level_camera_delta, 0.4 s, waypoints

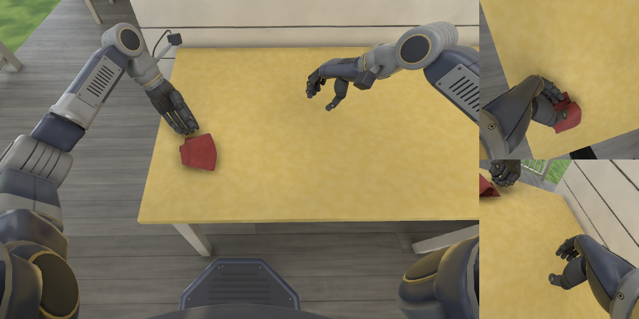R 214 409 441, -5 100 5, -65 -7 76, 43, tips 15 18 125, 21 76 125, 4 76 126, -12 77 121, -28 78 109. L -128 459 395, 57 48 -67, 6 -84 -55, 22, tips 16 -28 124, 21 -65 125, 4 -66 125, -13 -66 121, -27 -68 109. Base. Head 0 58. Camera 1312, 0 85 53, 100 0 0

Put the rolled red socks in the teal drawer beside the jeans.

R500500500500500500501t500500500i500500500m500499500r500500500l500499500 L492465513523507505502t499501500i500500500m500499500r500499500l500499500 E499500
